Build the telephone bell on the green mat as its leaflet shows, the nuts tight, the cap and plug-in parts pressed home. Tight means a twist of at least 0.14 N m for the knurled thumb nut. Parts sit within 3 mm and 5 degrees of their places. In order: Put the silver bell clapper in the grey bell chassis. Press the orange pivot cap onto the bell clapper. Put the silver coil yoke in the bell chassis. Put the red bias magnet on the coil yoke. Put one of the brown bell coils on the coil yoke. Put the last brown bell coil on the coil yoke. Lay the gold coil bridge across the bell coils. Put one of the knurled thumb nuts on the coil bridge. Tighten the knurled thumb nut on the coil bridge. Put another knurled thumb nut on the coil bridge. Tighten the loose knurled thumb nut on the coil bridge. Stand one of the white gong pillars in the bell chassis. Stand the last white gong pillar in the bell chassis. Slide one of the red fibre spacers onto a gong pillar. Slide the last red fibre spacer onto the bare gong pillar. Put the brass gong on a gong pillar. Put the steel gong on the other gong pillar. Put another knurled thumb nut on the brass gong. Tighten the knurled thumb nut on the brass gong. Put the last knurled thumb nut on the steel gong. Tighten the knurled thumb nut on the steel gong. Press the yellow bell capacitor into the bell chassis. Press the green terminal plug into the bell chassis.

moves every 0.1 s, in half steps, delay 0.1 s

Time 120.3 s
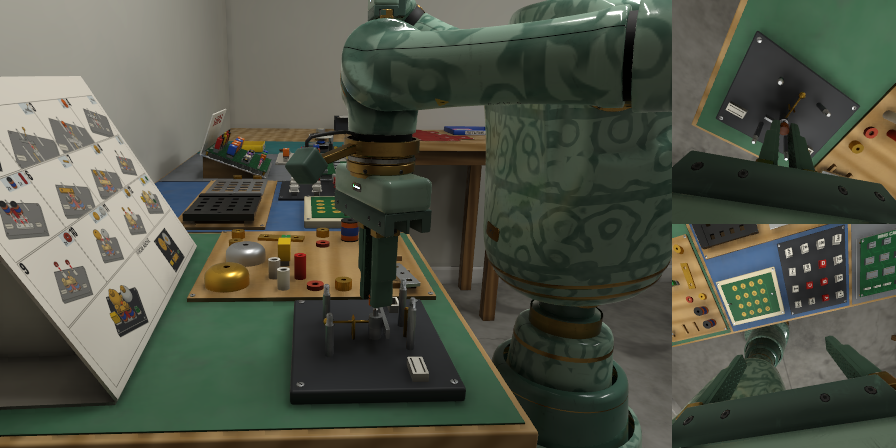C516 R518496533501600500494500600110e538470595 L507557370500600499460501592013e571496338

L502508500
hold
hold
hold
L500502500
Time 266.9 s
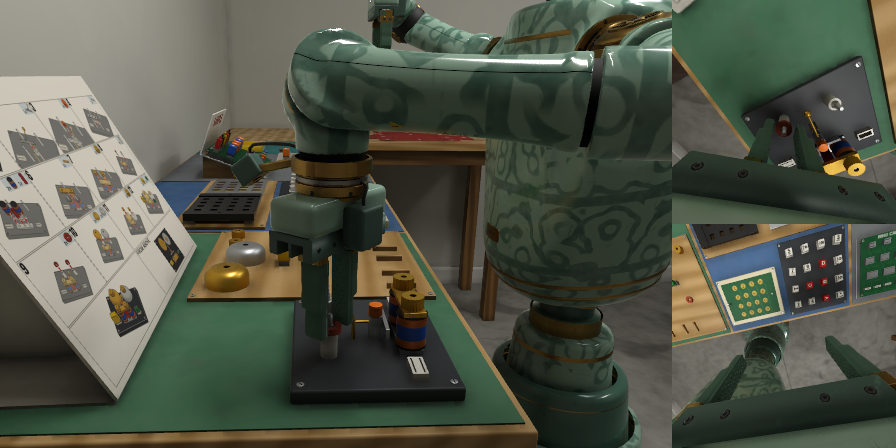C516 R518497533501600500494500600110e538471595 L495558360500600500560500580029e565505341

L499462533
L499474561500500500505
L496488587
L494496602
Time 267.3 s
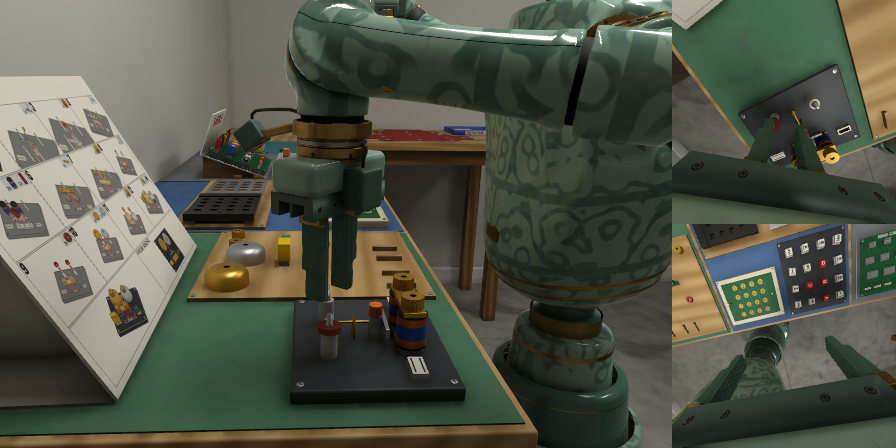C516 R518496533501600500494500600110e538471595 L495552367500600500560500580033e562504341

L495500608e443520528
L497500607e442524532
L497500607
L495498608
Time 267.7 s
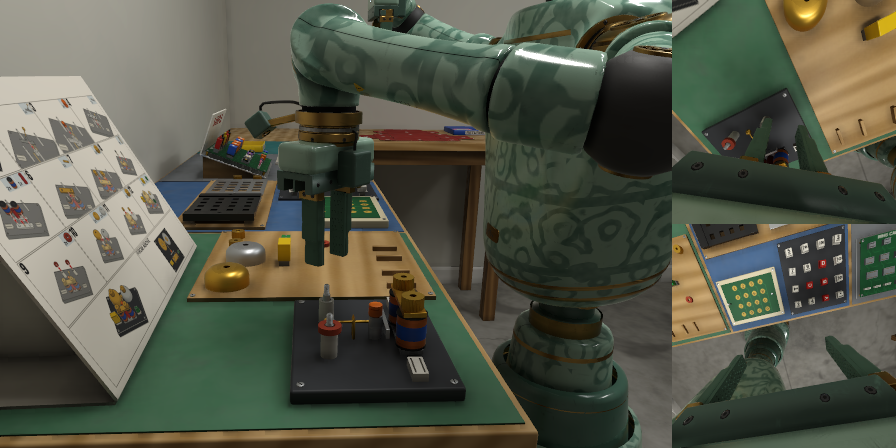C516 R518497533501600500494500600110e538471595 L494552393500600499560501580034e547509349

L495498608
L495500608
L495500608
L495500608e437500568
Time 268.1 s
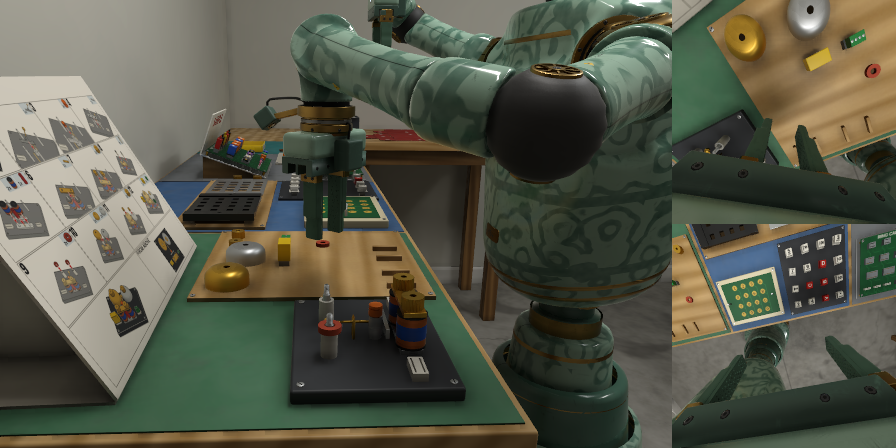C516 R518496533501600500494500600110e538471595 L493552413500600499560501580034e536511358

L497500607e440496573
L497502605e446492574
L497508604
L496516585
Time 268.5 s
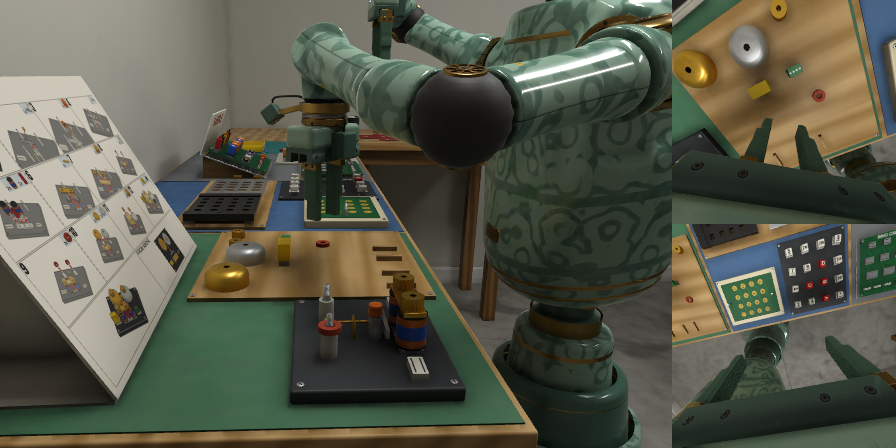C516 R518496533501600500494500600110e538471595 L492552437500600499560501580034e523510374

L498524555
L500522528
L500512512
L499504506500498500500
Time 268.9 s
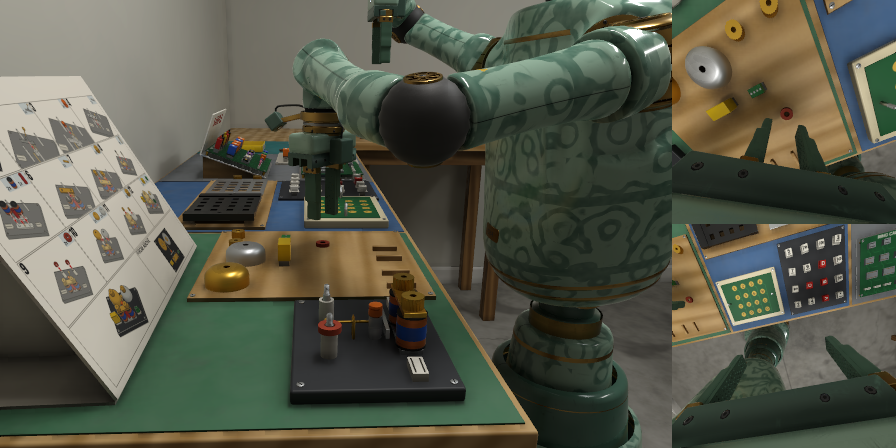C516 R518497533501600500494500600110e538471595 L491557451500600499560501580034e518513385

L500502502
hold
hold
hold
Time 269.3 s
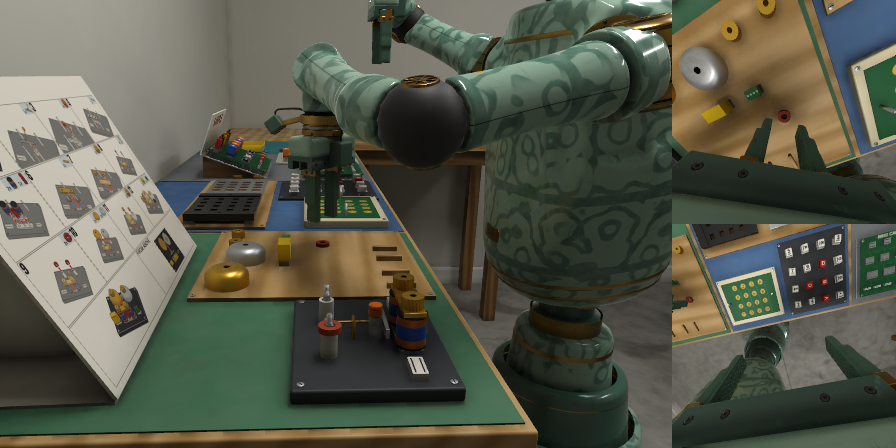C516 R518497533501600500494500600110e538471595 L491557451500600499559501581034e518513385

L502512500
L502528500e503504495
L502540500e503510495
L502542500
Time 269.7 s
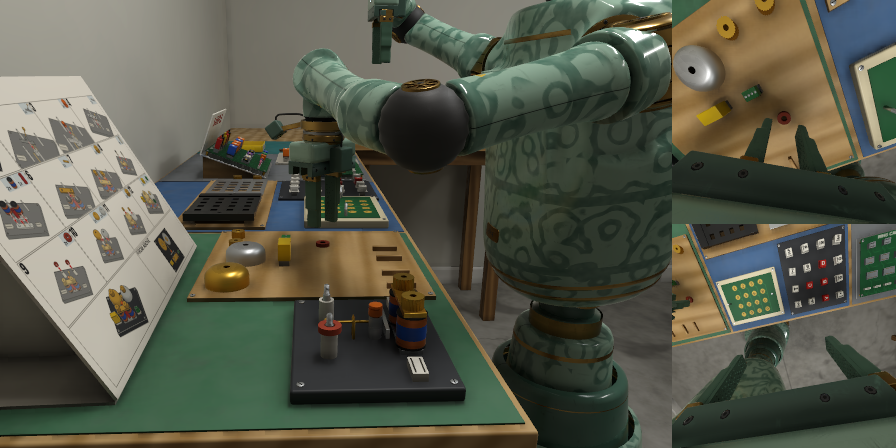C516 R518497533501600500494500600110e538471595 L491561451500600499559501581034e518515385

L502536500
L500522500
hold
hold
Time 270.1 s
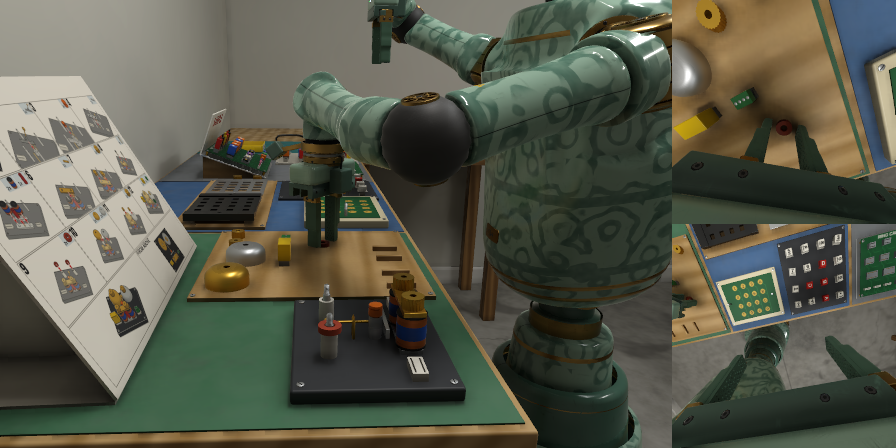C516 R518496533501600500494500600110e538471595 L491568451500600499559501581034e519518385

L500498500502500502483
hold
L500500500500500500500
hold
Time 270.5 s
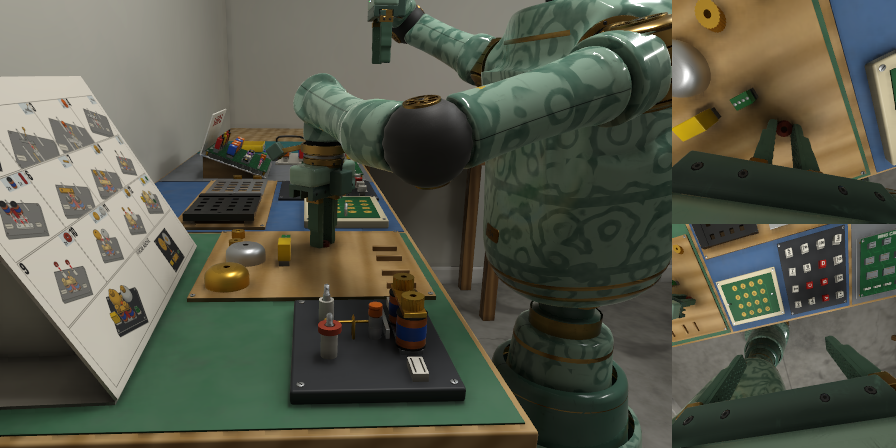C516 R518497533501600500494500600110e538471595 L491568451499600500559500581021e519518385

hold
L502500500500500500495
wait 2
L501486494
L502470486
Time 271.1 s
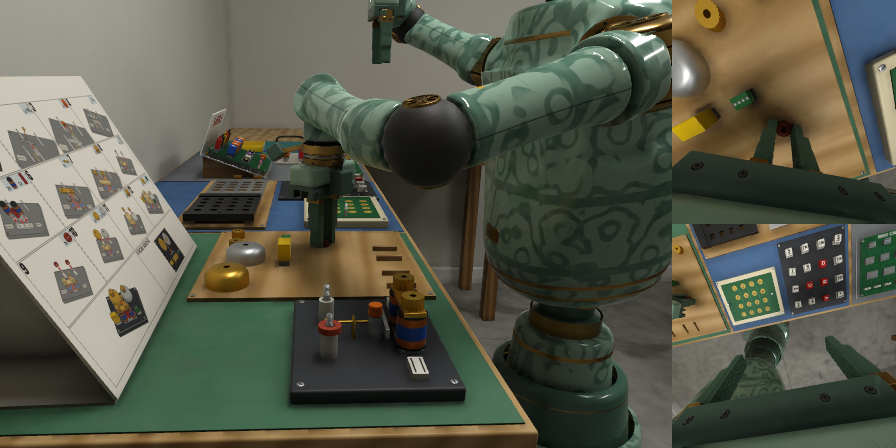C516 R518497533501600500494500600110e538471595 L491568451500600500559500581021e519518384

L503450465
L504438441
L503440421
L505452410
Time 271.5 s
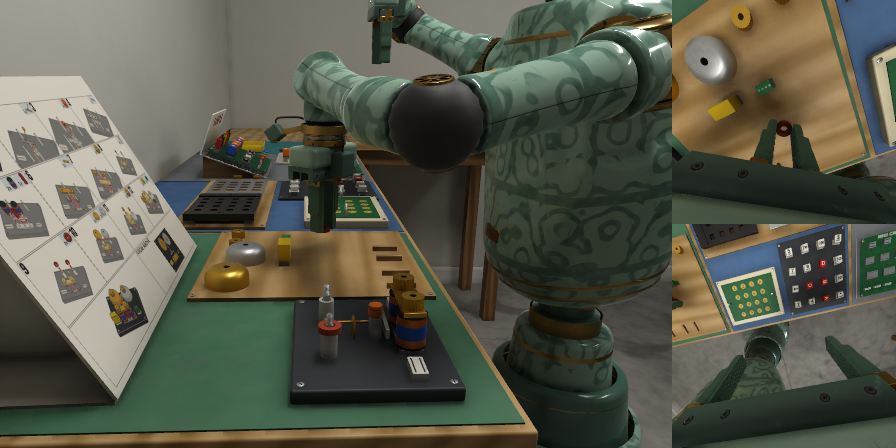C516 R518497533501600500494500600110e538471595 L491558444499600500559500581021e521512378

L505472404
L505488404
L505498404
L505500404
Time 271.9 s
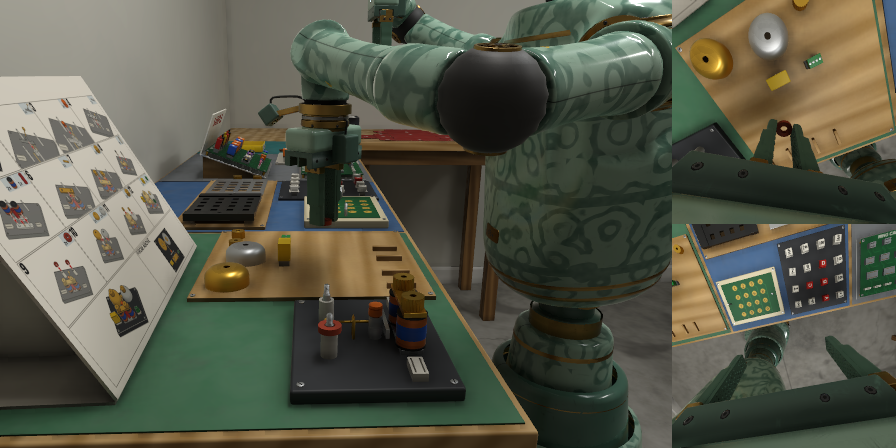C516 R518497533501600500494500600110e538471595 L492552424500600500559500581021e531506363

L505500404
L505500404
L505500404
L505498406
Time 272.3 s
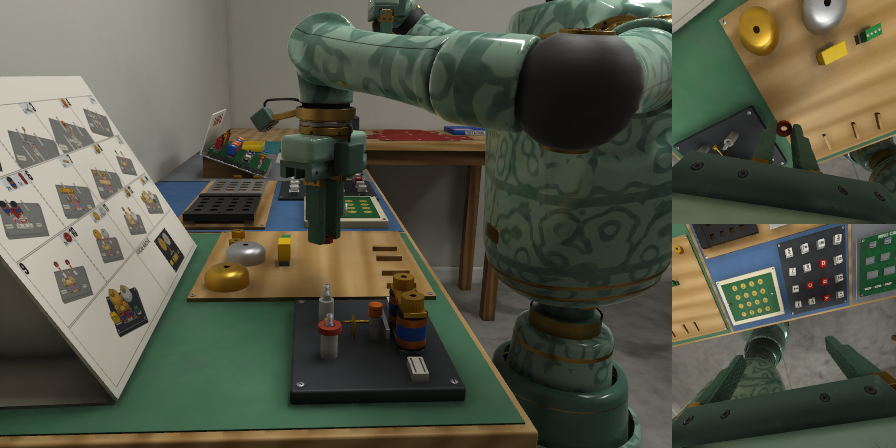C516 R518497533501600500494500600110e538471595 L493552403500600500559500581021e543504351

L505498410498502500500
L505500419
L502506441
L501510465
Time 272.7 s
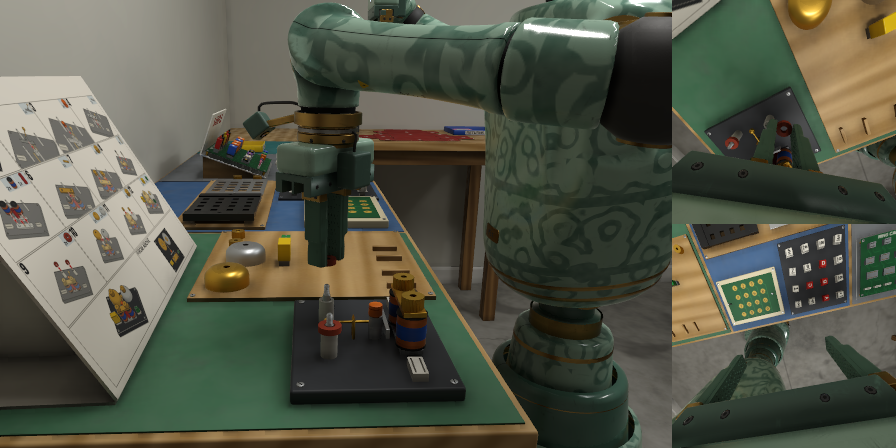C516 R518496533501600500494500600110e538471595 L494552383500600500560500580021e555502344

L502508484
L501502494
hold
L500500500
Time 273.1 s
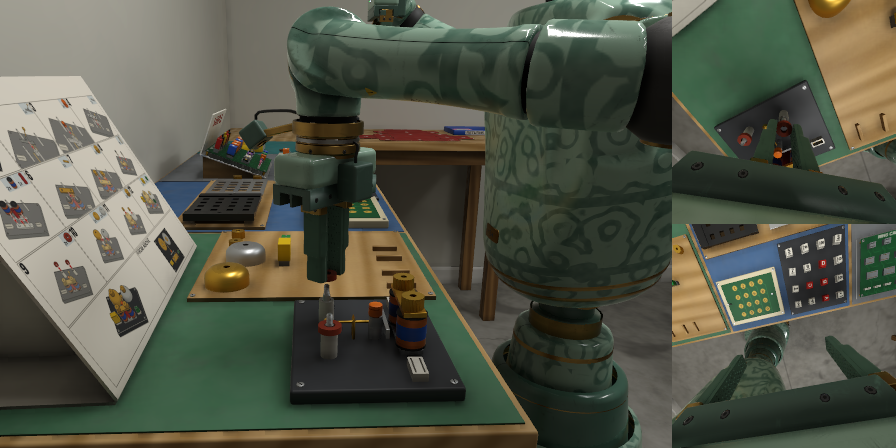C516 R518497533501600500494500600110e538471595 L494553378500600499560500580021e557502343

hold
hold
L502502500
L502504500
L502508500
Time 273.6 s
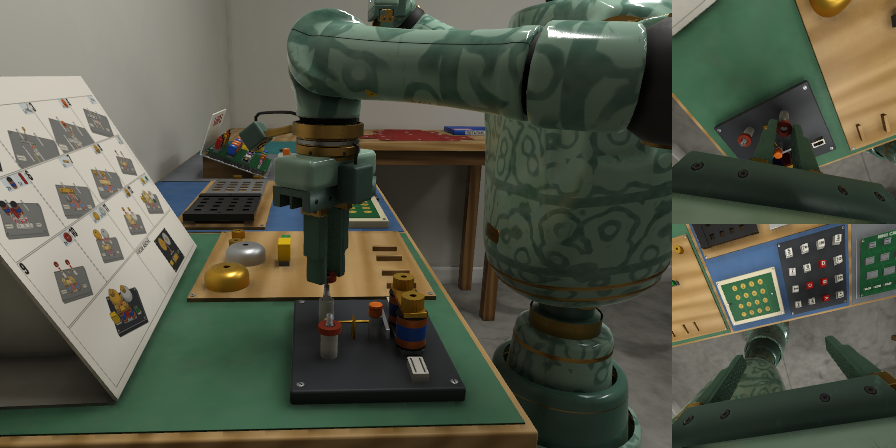C516 R518497533501600500494500600110e538471595 L494554378500600499560501580021e557502343

L502514500
L502518500
L500520500
L500516500
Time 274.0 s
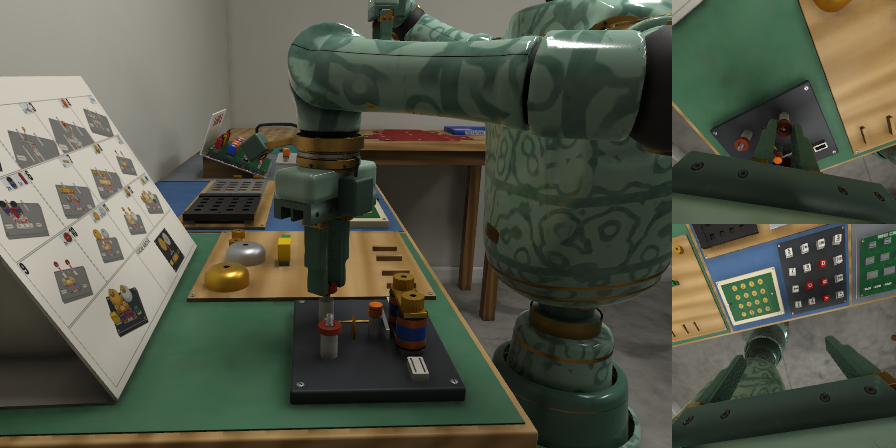C516 R518497533501600500494500600110e538471595 L494558378500600499560500580021e557504343

L500512502
hold
L502502500
hold
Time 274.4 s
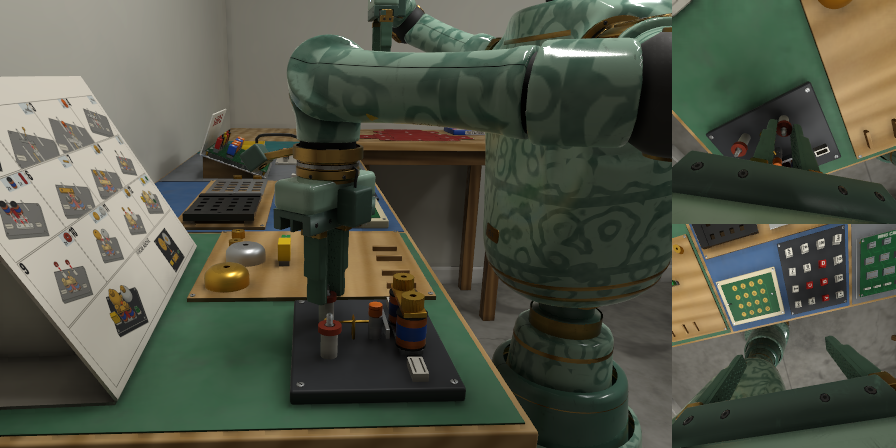C516 R518496533501600500494500600110e538471595 L494560378500600499560501580021e557504343

hold
hold
L500500500500500500510
L500500500500500500508
hold
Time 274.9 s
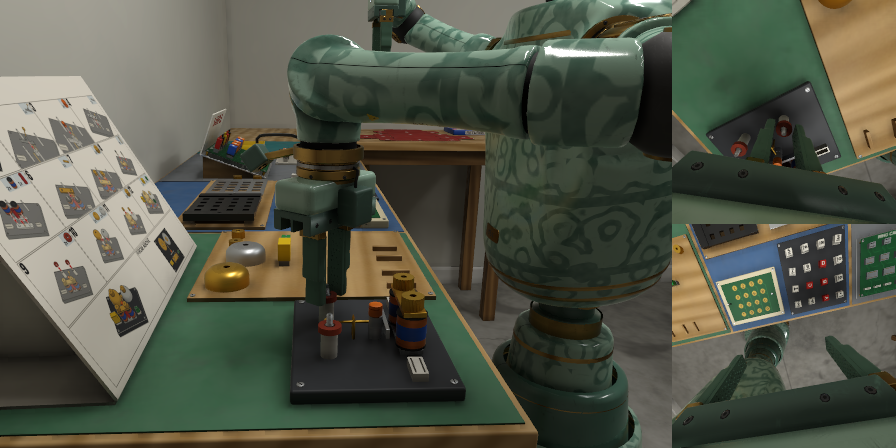C516 R518497533501600500494500600110e538471595 L494560378500600499560501580028e557504343

hold
L502496500
L502486500
L500472502500498500500
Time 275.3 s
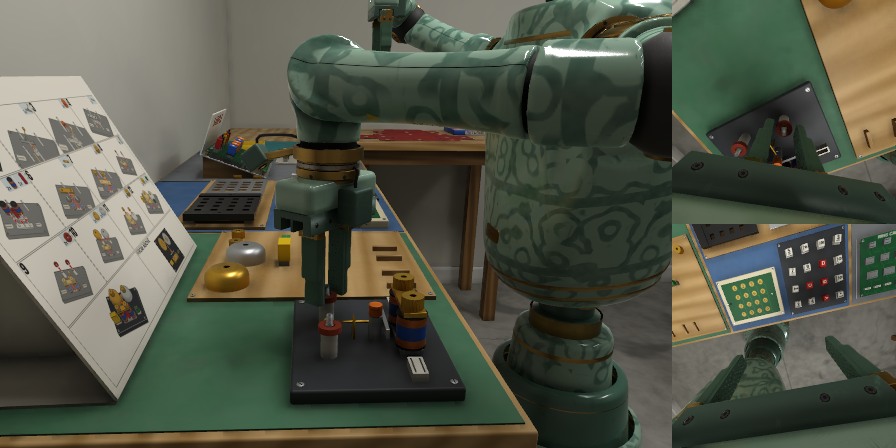C516 R518497533501600500494500600110e538471595 L494559378500600499560501580029e557504343

L491466509500492500500
L480468519500482500500
L463482536502466500500
L447492550502452500540
